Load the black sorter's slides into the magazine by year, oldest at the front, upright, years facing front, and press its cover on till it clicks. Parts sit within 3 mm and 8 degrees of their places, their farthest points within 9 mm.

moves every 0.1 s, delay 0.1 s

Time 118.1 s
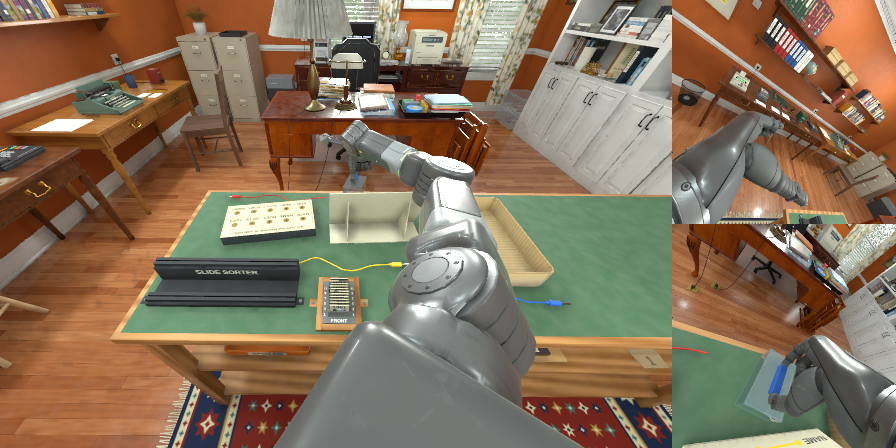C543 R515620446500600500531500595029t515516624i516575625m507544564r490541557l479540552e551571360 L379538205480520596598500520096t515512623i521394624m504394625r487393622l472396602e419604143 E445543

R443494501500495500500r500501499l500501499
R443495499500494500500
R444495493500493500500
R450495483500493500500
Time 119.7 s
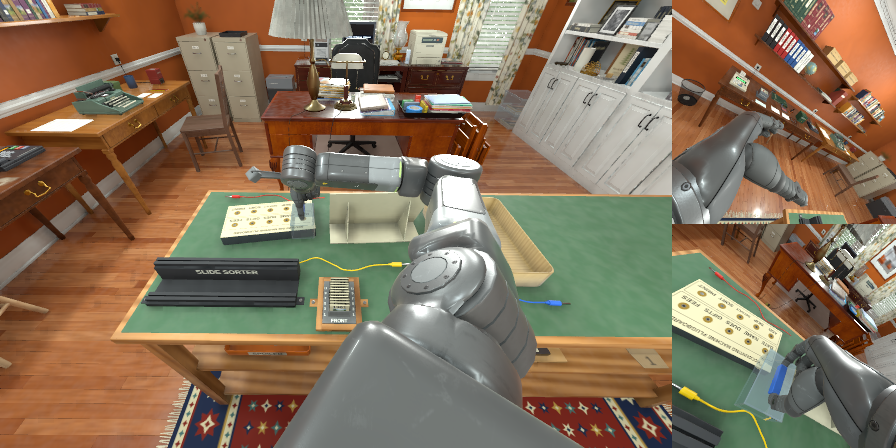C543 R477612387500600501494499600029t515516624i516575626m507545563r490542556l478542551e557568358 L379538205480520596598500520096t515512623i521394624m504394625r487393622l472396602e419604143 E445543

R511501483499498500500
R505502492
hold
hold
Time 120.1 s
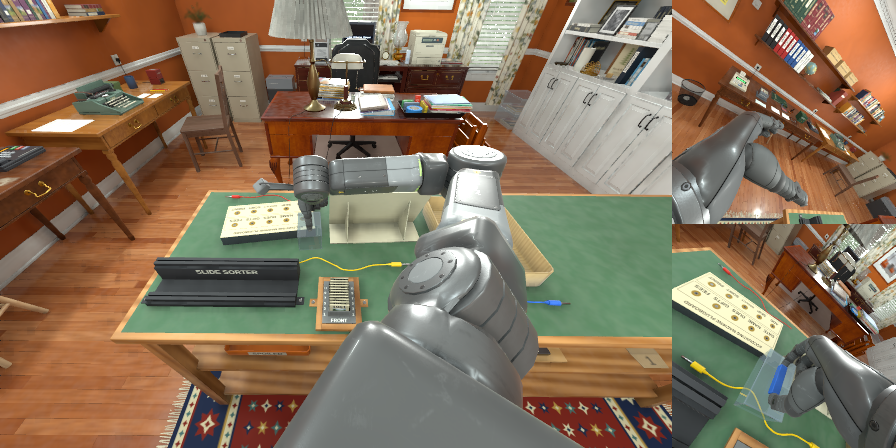C543 R482611378500600501491499600029t515516624i516575626m507545563r490542556l478542551e563563357 L379538206480520596598500520096t515512623i521394624m504394625r487393622l472396602e419604144 E445543

R500501502499500500500
hold
hold
B497503499
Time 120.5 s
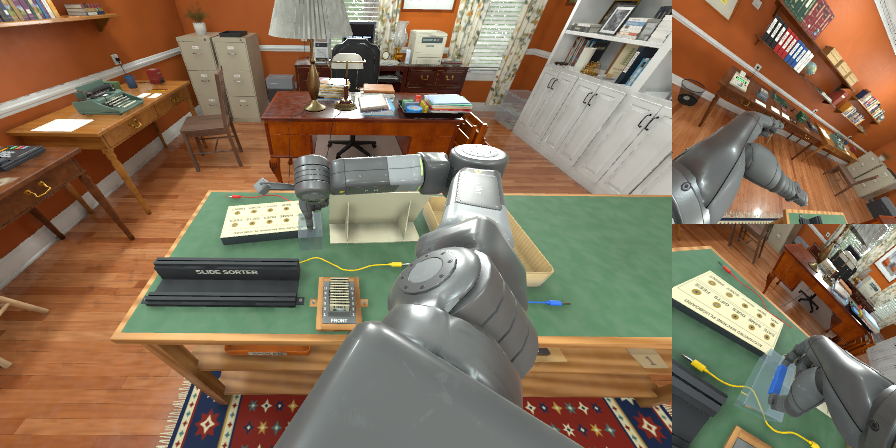C543 R483611377500600500491500600029t515516624i516575626m507545563r490542556l478542551e563562356 L379538206480520596598500520096t515512623i521394624m504394625r487393622l472396602e419604143 E445543

B489510495
B477520489
B467530484
R501498496 B460537481
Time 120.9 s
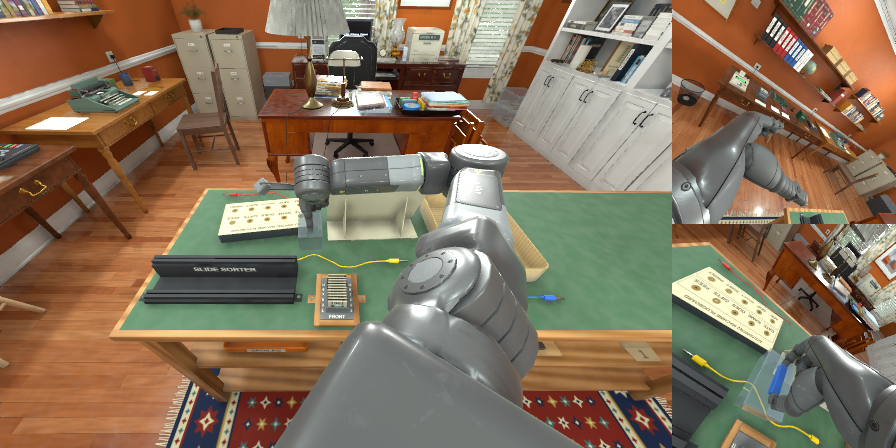C543 R483612376500600499491501600029t515516624i516575626m507545563r490542556l478542551e564562353 L379538205480521596598500520096t515512623i521394624m504394625r487393622l472396602e420604141 E445543

B457540480
B459538481
Rt502519497i501483497r499501500 B465532484
B475522488
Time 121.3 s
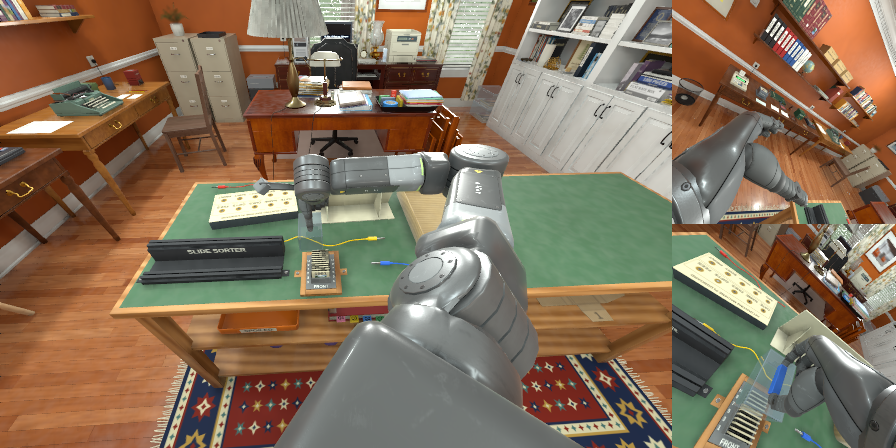C543 R482611377500600500491500600029t515516624i516575626m507545563r490542556l478542551e563562358 L379538205480520596598500520096t515512623i521394624m504394625r487393622l472396602e419604145 E445543

B486512493
hold
hold
hold
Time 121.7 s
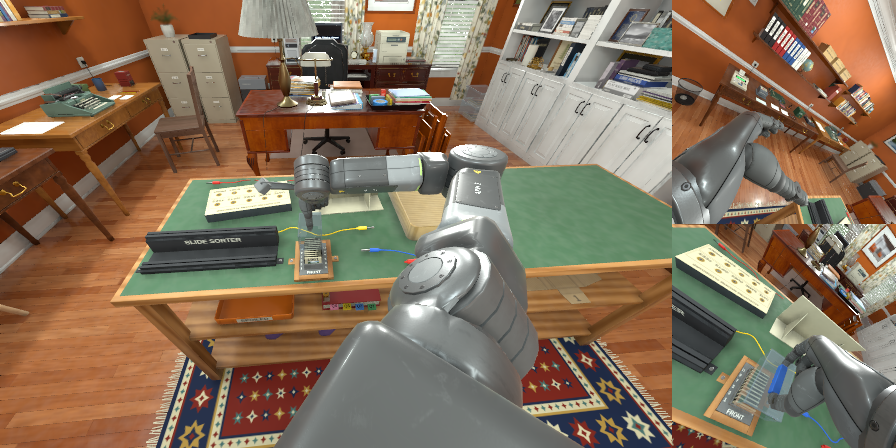C542 R482611379500600500491500600029t516517624i515576626m507545563r490543556l478542551e564562358 L379539207480520596598500520096t515512623i521394624m504394625r487393622l472396602e419603145 E445543

hold
hold
hold
hold
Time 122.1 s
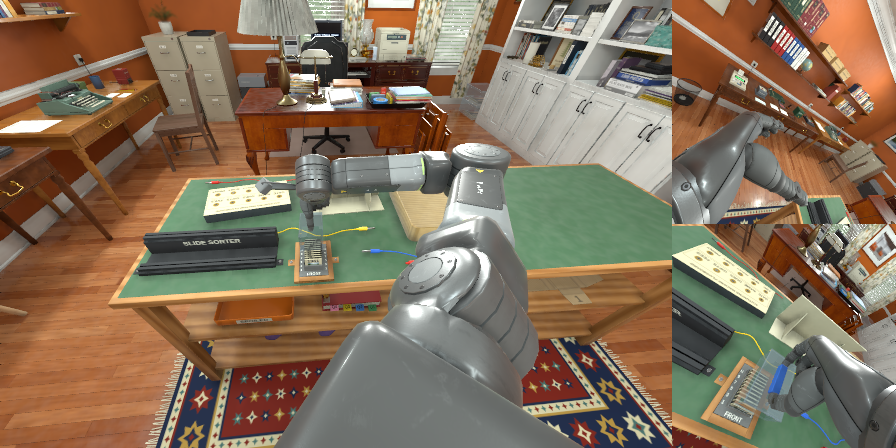C543 R483611377500600500491500600029t516517624i515576626m507545563r490543556l478542551e564562356 L379538206480520596598500520096t515512623i521394624m504394625r487393622l472396602e419603143 E445543

hold
hold
hold
R501509502 L500501503
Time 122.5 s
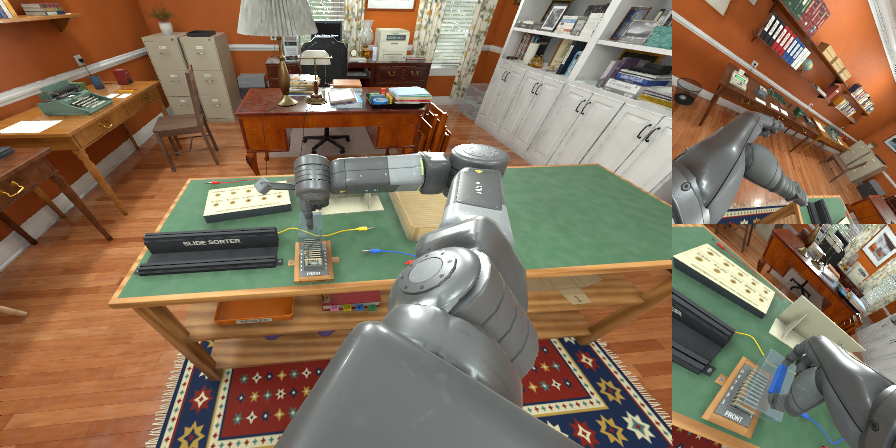C543 R483611378500600500491500600029t516517624i515576626m507545563r490543556l478542551e564562356 L379538206480520596598500520096t515512623i521394624m504394625r487393622l472396602e420603144 E445543

R501517502500499500500
R500522502
R499522502499499501500 L499500503
R499517502
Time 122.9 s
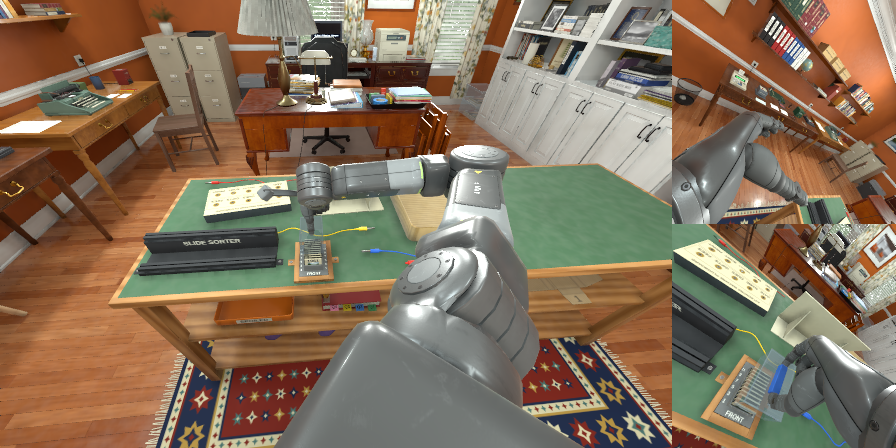C543 R483616378500600500490500600029t516517624i515576626m507545563r490543556l478542551e564563356 L379538206480520596598500520096t515512623i521394624m504394625r487393622l472396602e420604144 E445543

R500512501
Rt500518496i502482496
hold
R499502502
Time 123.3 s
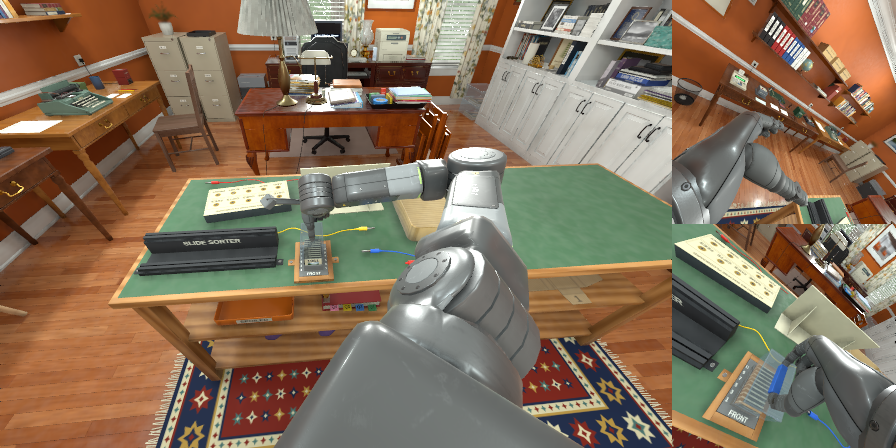C543 R483621378499600500490500599029t516517624i515576626m507545563r490543556l478542551e564563356 L379538206480520596598500520096t515512623i521394624m504394625r487393622l472396602e420604144 E445543

hold
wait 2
R499503502
R499505502
R500507502500500501500
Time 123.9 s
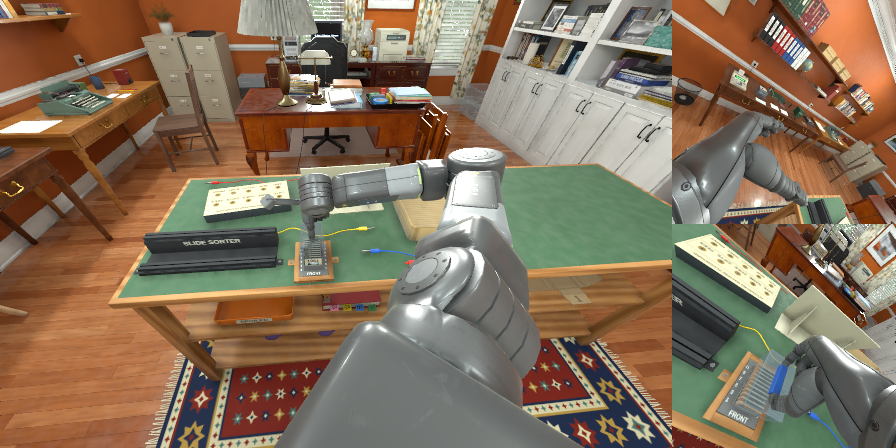C543 R483621378499600500489500599029t515516624i515575625m507545563r490543556l478542551e564564356 L379538206480520596598500520096t515512623i521394624m504394625r487393622l472396602e420604144 E445543

R500508502
R500508502
R499507502
R499507502
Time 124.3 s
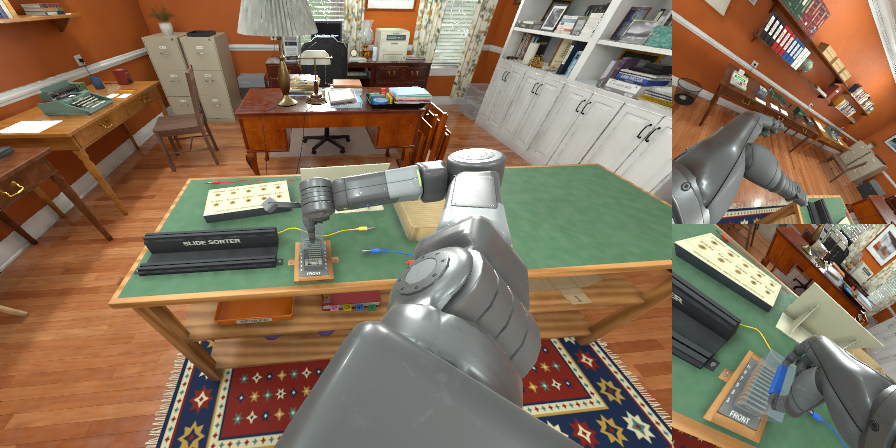C543 R483624378498600500489500599029t515516624i515575625m507545563r490543556l478542551e564564356 L379538206480520596598500520096t515512623i521394624m504394625r487393622l472396602e420604144 E445543

R500508502
R500508502
R500508502
R499508501
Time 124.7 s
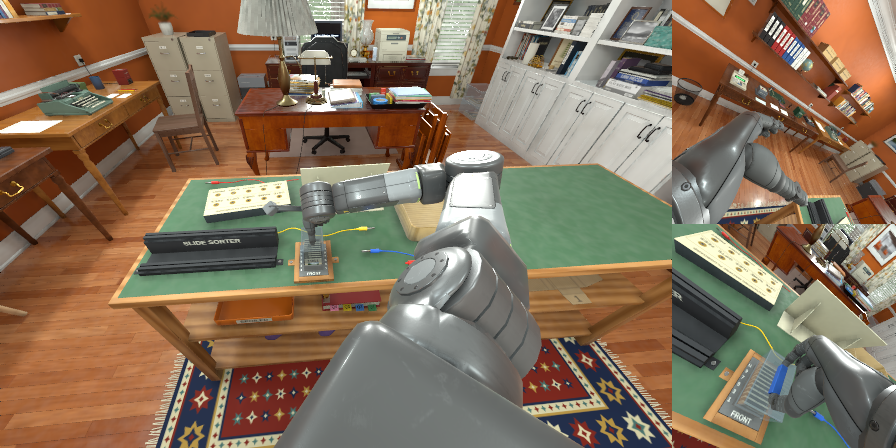C543 R483626378498600500489500599029t515516624i515575625m507545563r490543556l478542551e564565356 L379538206480520596598500520096t515512623i521394624m504394625r487393622l472396602e420604144 E445543

R499508501
R500507502
R500507502
R499507502
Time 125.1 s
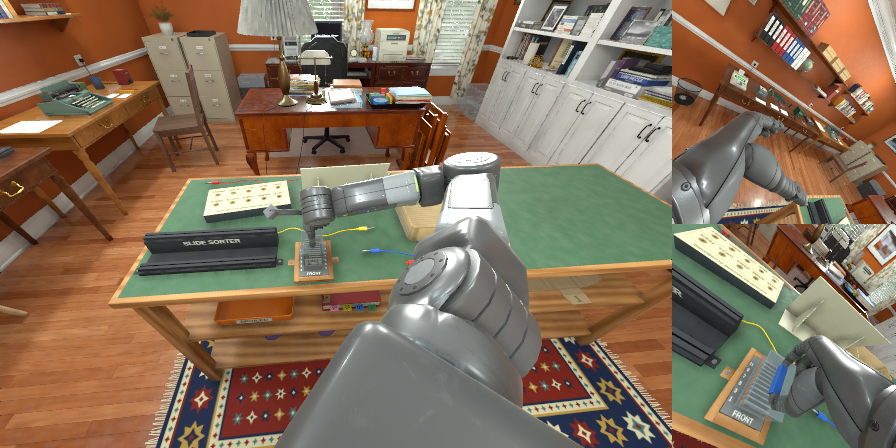C543 R483629378498600500490500599029t515516624i515575625m507545563r490543556l478542551e564566356 L379538206480520596598500520096t515512623i521394624m504394625r487393622l472396602e420604144 E445543

R499508502
R499508502
R499508502
R499508502
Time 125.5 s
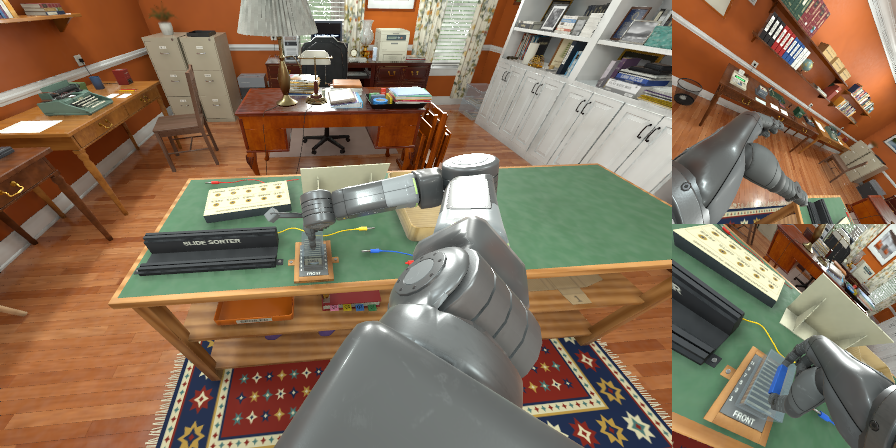C543 R483631378498600500489500599029t515516624i515575625m507545563r490543556l478542551e563567356 L379538206480520596598500520096t515512623i521394624m504394625r487393622l472396602e420604144 E445543

R500508502
R500508502
R500508502
R499507501
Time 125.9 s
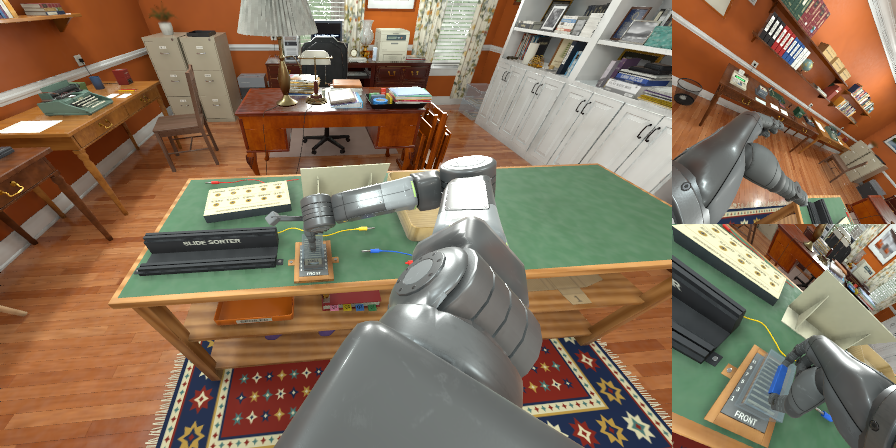C543 R483634378498600500490500599029t515516624i515575625m507545563r490543556l478542551e563568356 L379538206480520596598500520096t515512623i521394624m504394625r487393622l472396602e420604144 E445543

R499507501
R499508502
R500508502
R500509502500500500500
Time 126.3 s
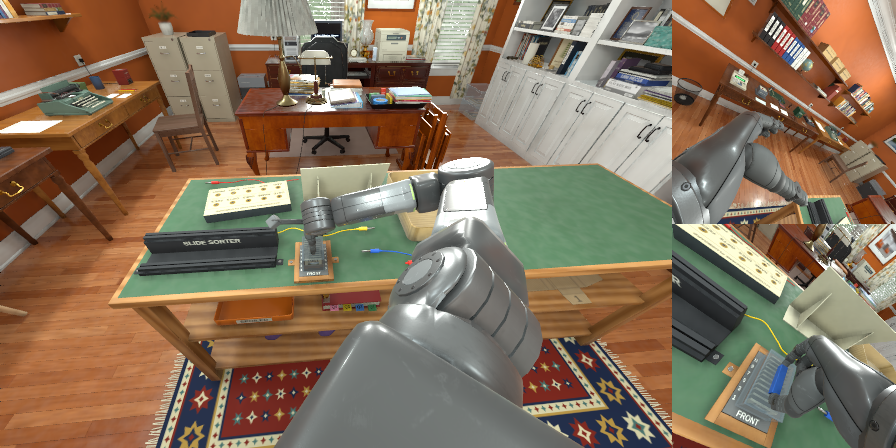C543 R483636378498600500490500599029t515516624i515575625m507545563r490543556l478542551e563569356 L379538206480520596598500520096t515512623i521394624m504394625r487393622l472396602e420604144 E445543

R500511502
R500513502
R500515501
R501517501
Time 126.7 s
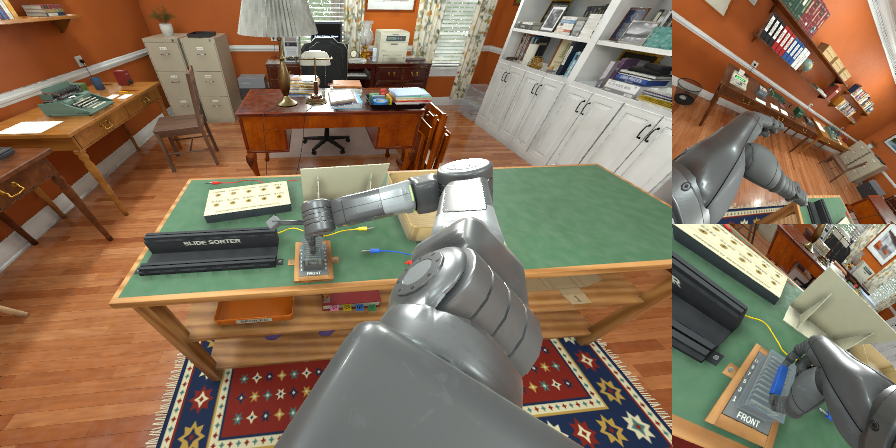C543 R483636379497600501490499599030t514515624i515574625m507545563r490543556l478542551e562569357 L379539206480520596598500520096t515512623i521394624m504394625r487393622l472396602e420604144 E445543

R501519501
R501520501
R501523501
R501525501
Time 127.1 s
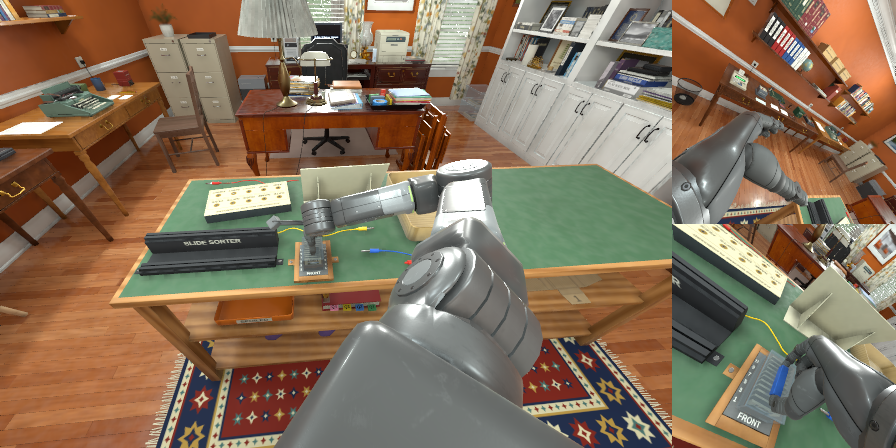C542 R482637379497600501490499599030t514514623i515574625m507545563r490543556l478542551e562570358 L379539207480520596598500520096t515512623i521394624m504394625r487393622l472396602e419604145 E445543

R500503504500500500500 L499501507
hold
hold
L499499501
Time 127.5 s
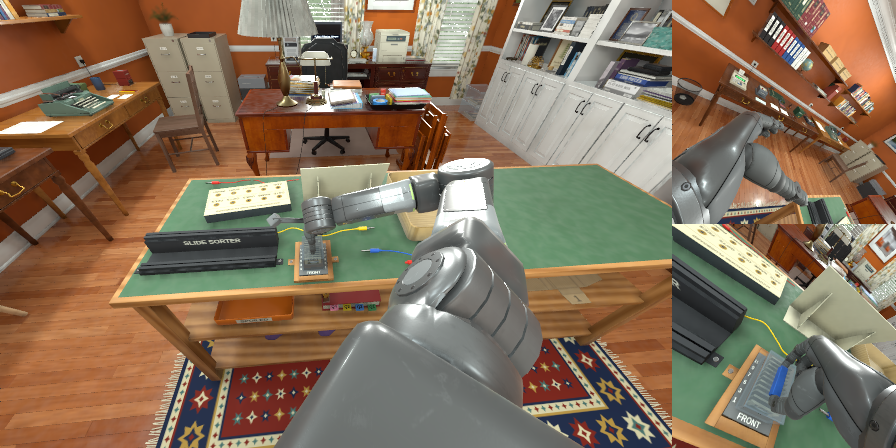C543 R482636379497600499490500599031t514513624i515572625m507545563r490543556l478542551e563569357 L380539207480520596598500520096t515512623i521394624m504394625r487393622l472396602e420604144 E445543

hold
hold
hold
hold
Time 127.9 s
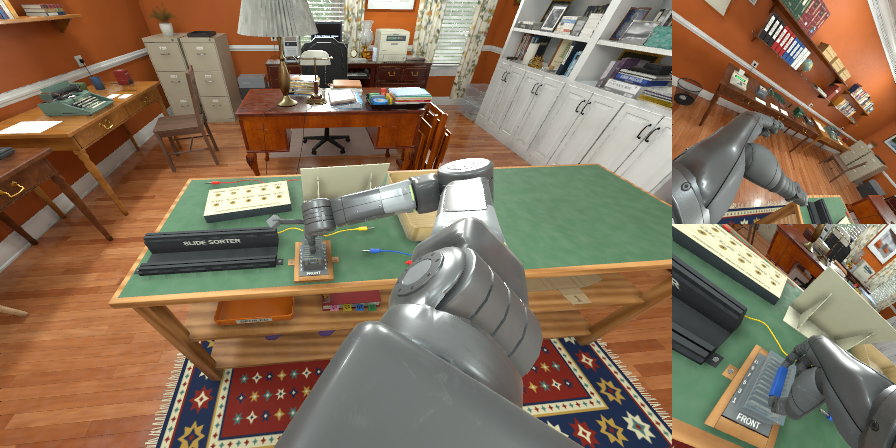C543 R482636379497600500490499599031t514513624i515572625m507545563r490543556l478542551e563569357 L380539206480520596598500520096t515512623i521394624m504394625r487393622l472396602e420604144 E445543

hold
R499503501
R500502500500500499500
R500501500
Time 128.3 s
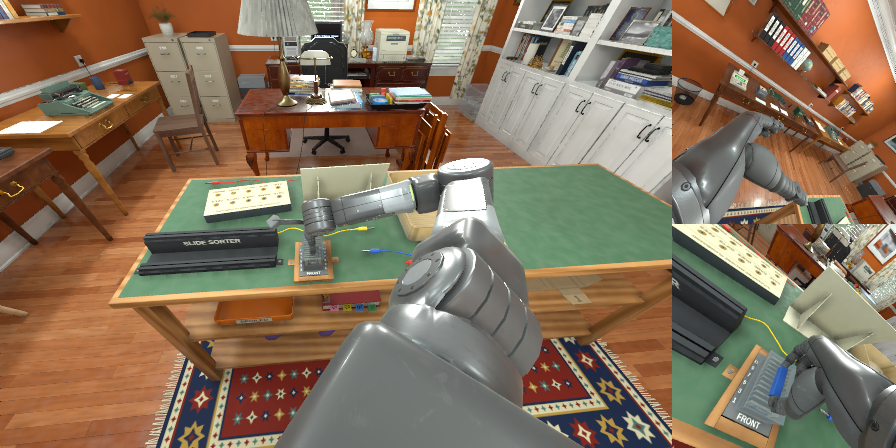C543 R482636379497600500490499599031t514513624i515573625m507545563r490543556l478542551e563569356 L380539206480520596598500520096t515512623i521394624m504394625r487393622l472396602e420604144 E445543

R501501500499499499500
Rt502519498
R500501501500500499500
hold
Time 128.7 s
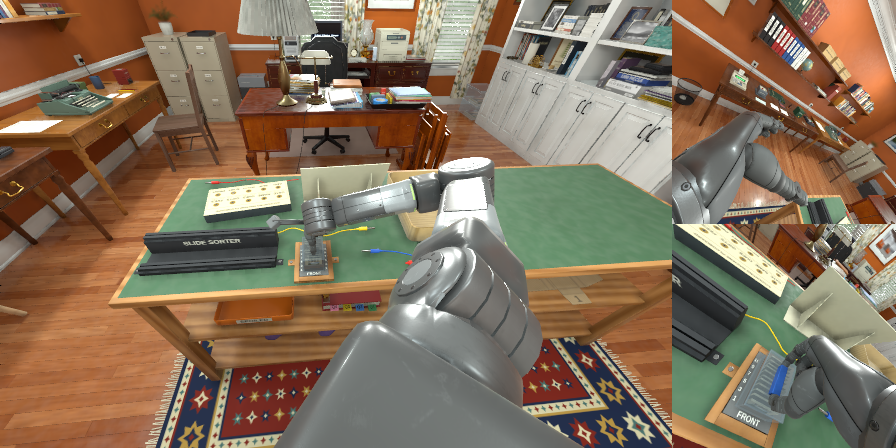C543 R483636378498600500489500599030t515515624i515574625m507545563r490543556l478542551e563568356 L380539206480520596598500520096t515512623i521394624m504394625r487393622l472396602e420604144 E445543

R499501502500500500500
hold
hold
hold
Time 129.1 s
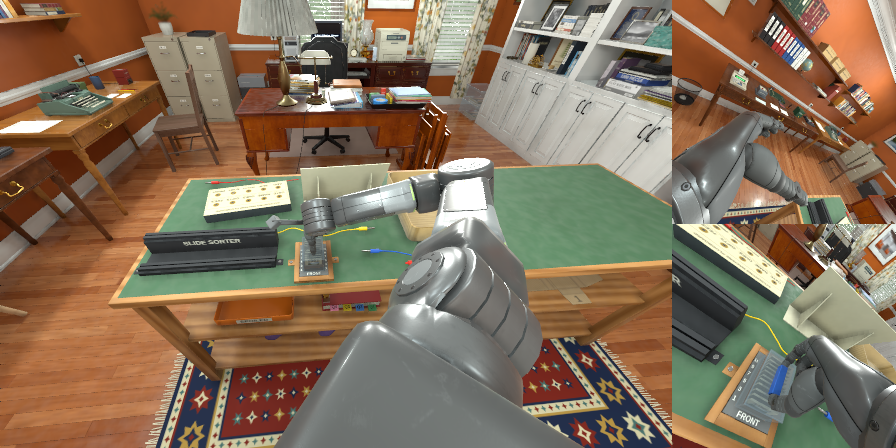C543 R483636378498600500489500599030t515515624i515575625m507545563r490543556l478542551e563569356 L380539206480520596598500520096t515512623i521394624m504394625r487393622l472396602e420604144 E445543

hold
hold
R500502501
R500503501
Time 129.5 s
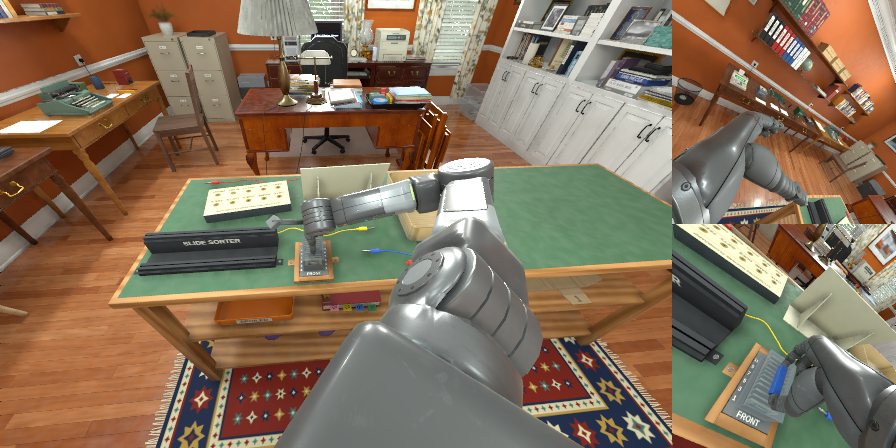C543 R483636378498600500489500599030t515515624i515575625m507545563r490543556l478542551e563569356 L380539206480520596598500520096t515512623i521394624m504394625r487393622l472396602e420604144 E445543

R500504501
Rt500514498i501487498
Rt500505500i500496500
R499504502t500499500i500501500
